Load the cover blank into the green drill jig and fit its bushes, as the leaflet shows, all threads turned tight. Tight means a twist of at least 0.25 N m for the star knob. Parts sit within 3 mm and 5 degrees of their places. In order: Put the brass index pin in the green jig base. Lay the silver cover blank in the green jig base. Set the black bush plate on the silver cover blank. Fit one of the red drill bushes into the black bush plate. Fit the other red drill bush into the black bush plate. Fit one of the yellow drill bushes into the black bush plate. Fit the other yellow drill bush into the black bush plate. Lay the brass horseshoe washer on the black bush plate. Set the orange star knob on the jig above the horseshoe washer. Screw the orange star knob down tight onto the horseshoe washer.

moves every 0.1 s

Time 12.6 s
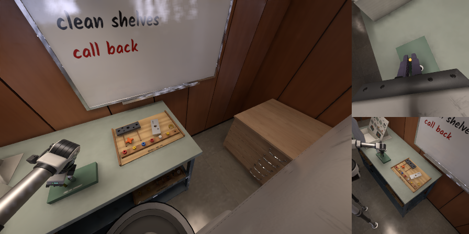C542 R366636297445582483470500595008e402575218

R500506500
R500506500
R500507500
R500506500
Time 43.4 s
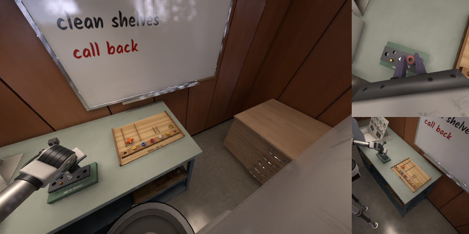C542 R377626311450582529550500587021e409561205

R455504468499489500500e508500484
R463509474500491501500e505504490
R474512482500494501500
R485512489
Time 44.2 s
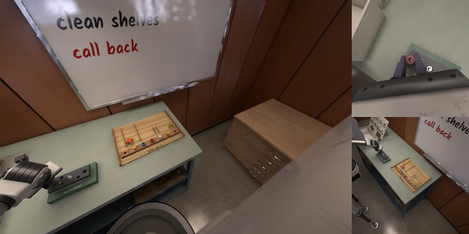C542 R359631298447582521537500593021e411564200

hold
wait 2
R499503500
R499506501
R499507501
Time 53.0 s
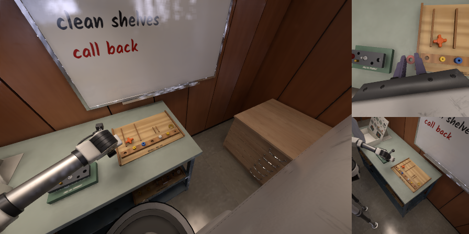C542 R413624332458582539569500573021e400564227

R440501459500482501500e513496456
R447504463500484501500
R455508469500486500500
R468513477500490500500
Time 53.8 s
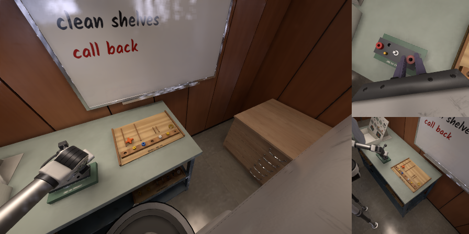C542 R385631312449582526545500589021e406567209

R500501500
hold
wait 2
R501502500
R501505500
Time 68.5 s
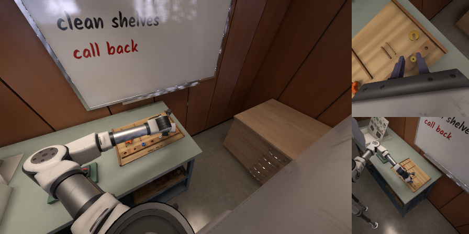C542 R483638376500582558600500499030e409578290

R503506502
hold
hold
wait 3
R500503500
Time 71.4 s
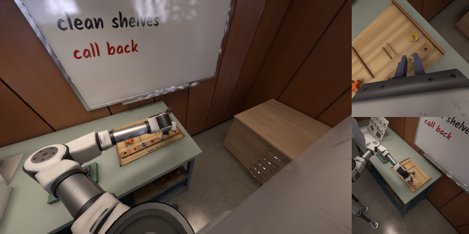C542 R482633376499582557600500501017e410578290

R472467483500485500500e490477481
R457479474500476500500e487485473
R446490467500470500500e486492467
R441497462500467500500
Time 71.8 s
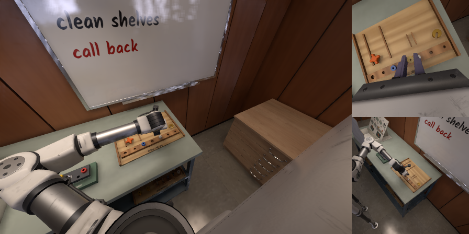C542 R463624364479582554593499536017e405570280

R439500460499466500500
R439501459499465501500
R439501459499465501500
R439501458499465501500
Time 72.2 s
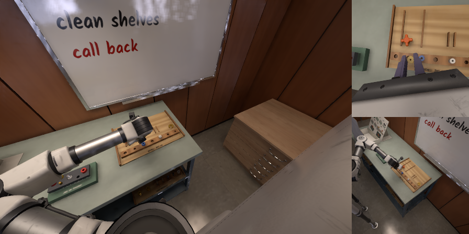C542 R438624347456582537565500576017e400570264

R440501458500465500500
R441500458500465500500e497498465
R441500457499465500500e499481465
R441501456499465500500e503472470
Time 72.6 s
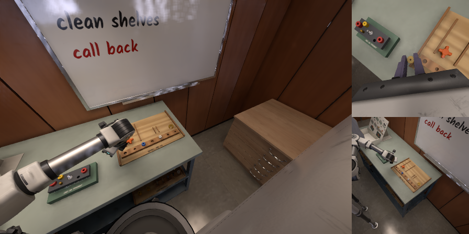C542 R413625329444582511520500598017e398567248

R442501457500465501500e504472471
R445501458500466501500e504482474
R448501460499468500500e505481479
R455505465499472500500e504485485
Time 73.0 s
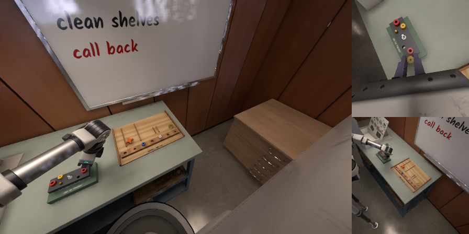C542 R391625312445582484472500596017e400558237

R464509472500477501500
R476514481500485501500
R485515489500491500500
R493510495500496500500
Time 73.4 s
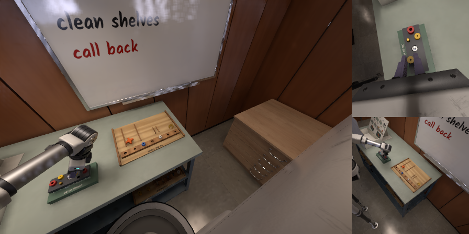C542 R381631304449582473453500588017e400559234

R498505498
R500502500500500500500
hold
hold
hold
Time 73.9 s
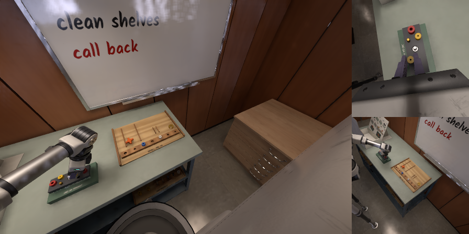C542 R381632304449582473453500588017e400560234

hold
R500502500
R500504501
R500505501
R501504500
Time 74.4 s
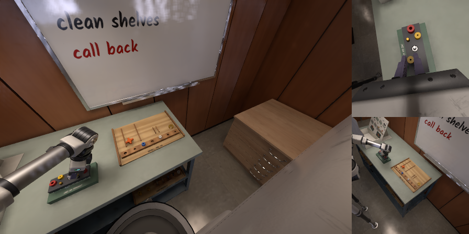C542 R381633305449582473453500588017e400561234

R501505500
R500505500
R500506500
R500506500
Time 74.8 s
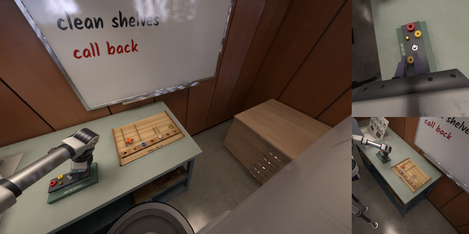C542 R381635305449582473453500588017e399562234

R500507500
R500506500
R500504500
R500502500
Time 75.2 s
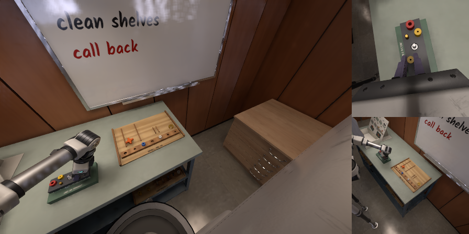C542 R381638304449582473453500588017e399563235

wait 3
R500501500500500500510
R500501500500500500508
hold
hold
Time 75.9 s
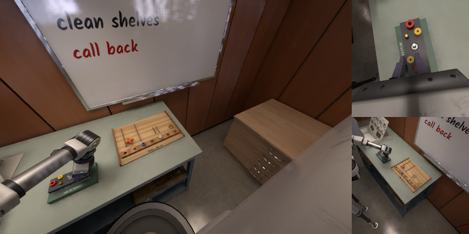C542 R381638304449582473453500588025e399563235

hold
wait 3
R500495500
R500490501500500500521
R501486501500501500500
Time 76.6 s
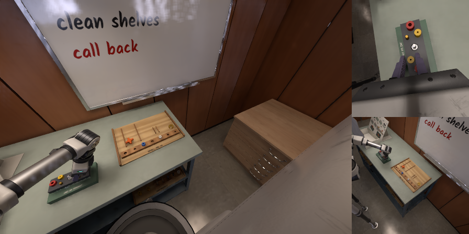C542 R381636305449582473453500588025e399562235

R504486504500503499500
R514491514500510497500
R526497526499518495500
R539500537498527493500
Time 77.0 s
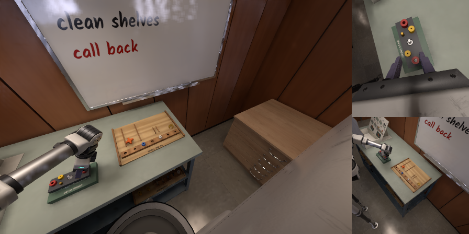C542 R387632310449584480466502594046e400560237

R548501545497533491500
R553502548497536490500
R554502549496537490500
R553501549495537491500
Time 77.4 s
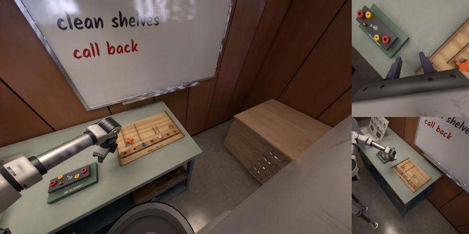C542 R408633330456590500516509598046e399560249

R554501548495537491500
R554501548495537491500
R554501547494537492500
R554501546494538493500
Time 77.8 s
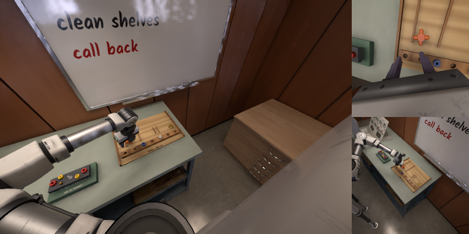C542 R431633350470595512566512574046e402562267

R555501546494538493500
R555501545493538494500
R554501545493538495500
R553501545492538495500
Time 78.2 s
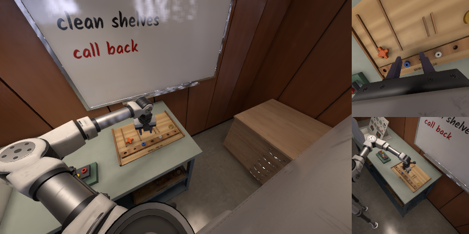C542 R454634369486598514596510527046e409565288

R553501544492538495500
R553502543492537496500
R550505541493536497500
R543514536494531498500
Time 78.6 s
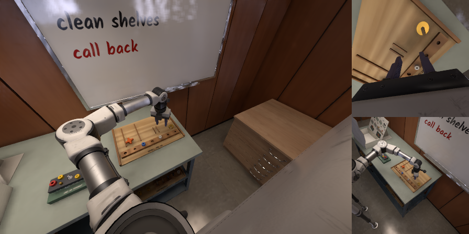C542 R476635387497600506596504473046e425569310

R535523529495526499500
R523525520497518499500
R513522512498511499500
R505515506
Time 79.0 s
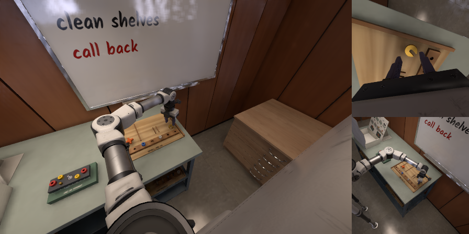C542 R488644396500600500585500447046e438576321

R502508502
hold
hold
R499500500500501500500
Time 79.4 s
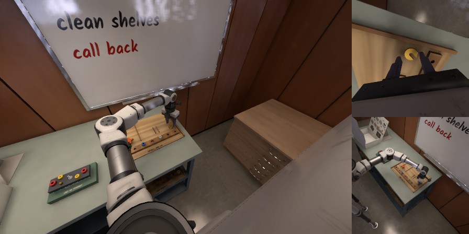C542 R488646396500600500584500446046e439577321

hold
R500500500
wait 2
R500503500
R501506499
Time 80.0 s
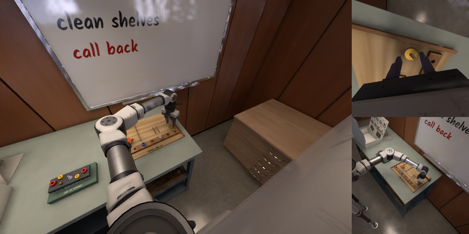C542 R488646396500600500584500446046e439577321

R501509499
R501509499
R500509499
R500508500
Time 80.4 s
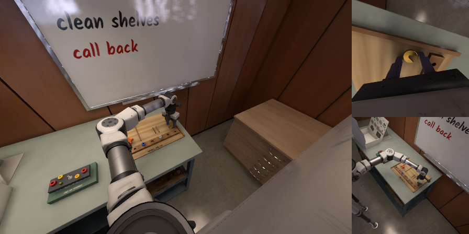C542 R488650396500600500584500446046e439579321

R500506500
R500503500
R500501500
R500500500500500501460
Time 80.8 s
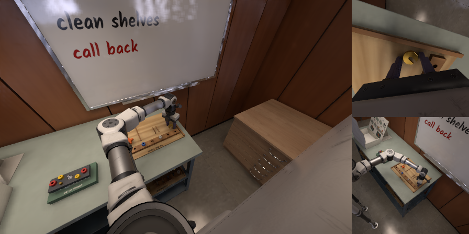C542 R488652396500600500584500446046e439580321

R500500500500500501460
R500500500500500500460
R500500500500500500460
R500500500500500500490
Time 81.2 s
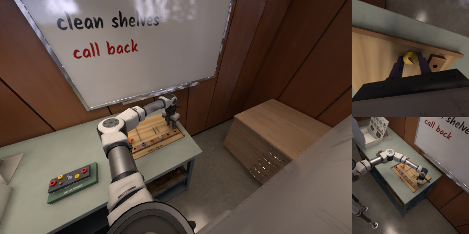C542 R488652396499600500584500446036e440579322

R500500500500500500490
R500500500500500500490
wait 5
R500493500
R499484500
R496470497500498500500e491487495
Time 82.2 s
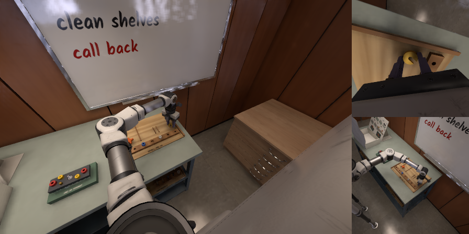C542 R488647396499600500584500446036e439578321

R489459491500494500500e485483490
R474455480500486500500e471478477
R461457469500479500500
R451470460499474500500
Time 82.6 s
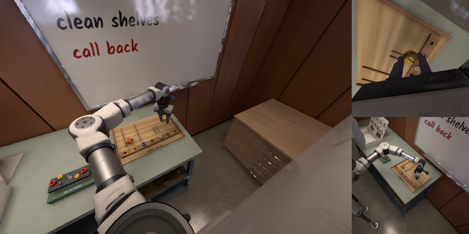C542 R476629386499600501594501466036e428569313

R446482457499471499500
R445493455499470499500
R444498455500470500500
R445500455499470500500
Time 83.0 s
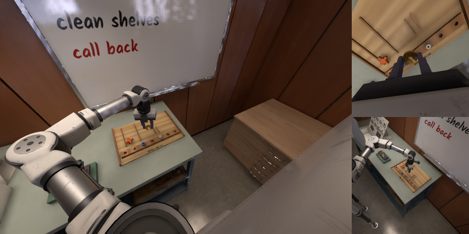C542 R456626370500600501600500503036e411564291

R445500455499470500500
R445500455499470500500
R444500455500470500500e482500441
R444500455500471500500
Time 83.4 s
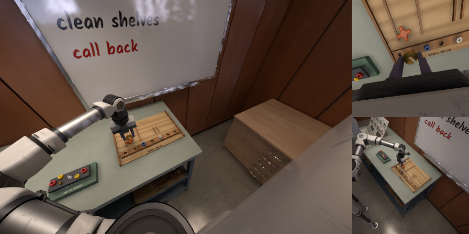C542 R430626349500600501587500550036e401563267

R445500456499471500500
R445500456499470500500
R445500456500470500500
R445500456500471500500
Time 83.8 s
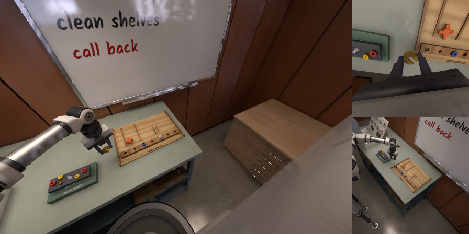C542 R406626331500600501558499582036e399562243

R445500456499471500500
R446500457499471501500
R448501458500472501500e507501464
R454504463500476500500e506505471
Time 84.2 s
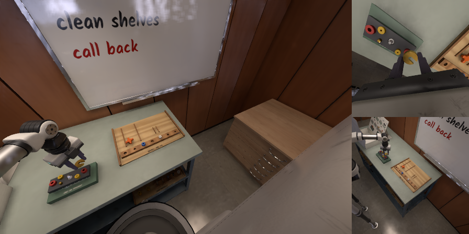C542 R384626313500600500520500598036e401561226

R462509469500480500500e504508480
R474514479499486501500e502507489
R483515487500491501500e501506494
R492511494500496500500
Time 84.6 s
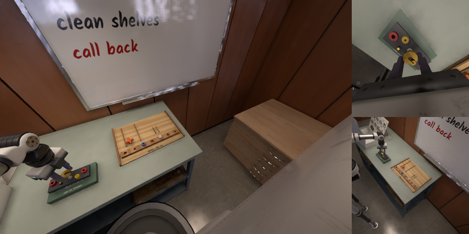C542 R374632305500600500502500600036e402565219

R497506498500498500500
R500502500
hold
hold
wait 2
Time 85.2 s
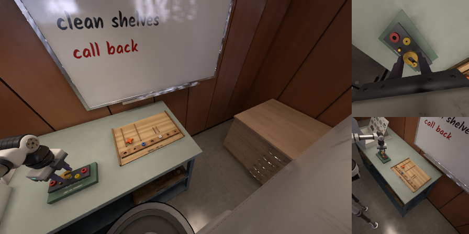C542 R373633304500600500501500600036e402565219

R500503501500501500500
R500506501
R500507501500501500500
R499505500
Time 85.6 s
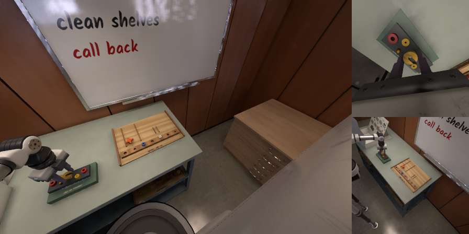C542 R373635305500600500502500600036e402566220

R500504500
R500504500
R500506500
R500507500
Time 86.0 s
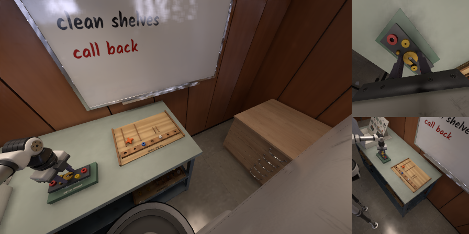C542 R373638305500600500502500600036e402567220

R500506500
R500505500
R500504500
hold
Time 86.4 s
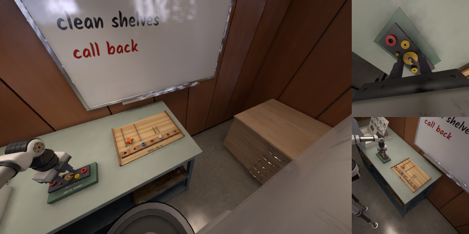C542 R373639305500600500502500600036e402569220

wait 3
R500501500500500500510
R500501500500500500507
hold
R500501500
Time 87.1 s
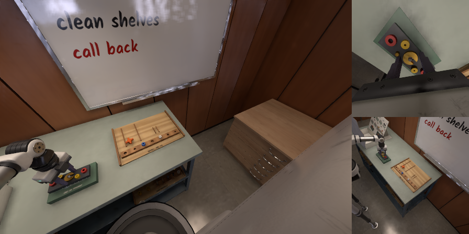C542 R373640305500600500502500600046e402569220

hold
hold
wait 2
R500495500
R500489500500501500514
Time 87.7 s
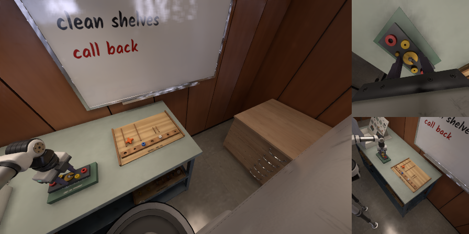C542 R373639305500600500502500600043e402568220

R502484502500502500500
R505484506500505500500
R515489517500514500500
R525496529500524500500
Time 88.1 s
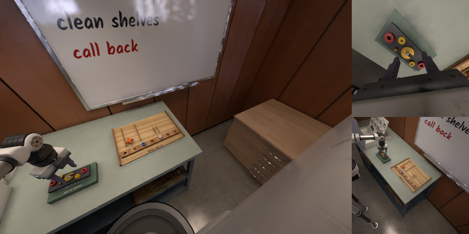C542 R376633308500600500512500599057e402565222

R535500540500533500500
R541500547500538500500
R544500550500540500500
R544500550500541500500
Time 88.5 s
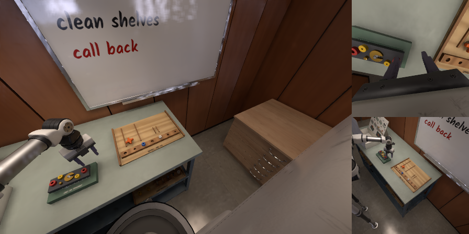C542 R392633326500600500560500580057e399566237

R544500549500541500500
R544500549500541500500e500507550
R542500548500540499500
R540502546500538499500
